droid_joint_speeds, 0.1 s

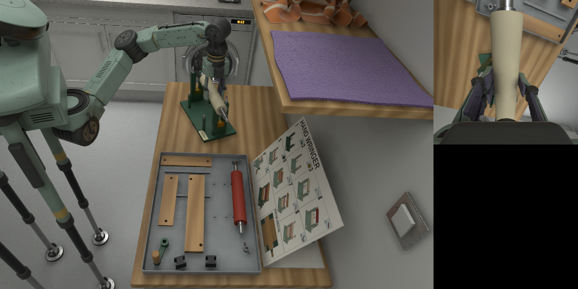R joints -51 111 70 88 -112 -109 46, 722 19 236, 0 -1 -100, -100 3 0, 43. Torso joints 590. Base. Camera 371 -829 890, 29 64 -71, 93 -35 7

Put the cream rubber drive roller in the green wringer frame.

[-0.24, -0.04, 0.04, -0.46, 0.16, -0.10, 0.47, 0.72, 0.005, 0.000, 0.000, 0.00]
